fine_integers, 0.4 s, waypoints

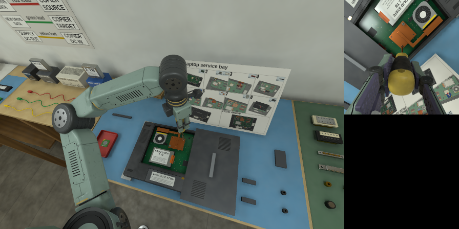R 616 -117 1055, 1 0 -100, 73 68 1, 31. Base. Camera 342 -226 1562, 50 25 -83, 28 -95 -12
61570,-11668,105494,12491,28719,66,3064,0,0,0

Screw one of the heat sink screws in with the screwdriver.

61744,-11410,105289,24381,19842,69,45,2,2,0
